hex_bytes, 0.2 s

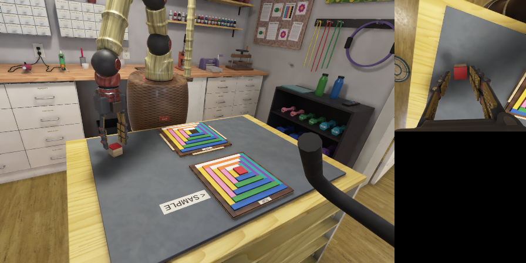R -274 394 674, 0 100 0, 65 0 76, 53. Base. Camera 1322, 4 44 90, 100 -9 0

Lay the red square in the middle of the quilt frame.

7FD7FB82B800800800997800800800
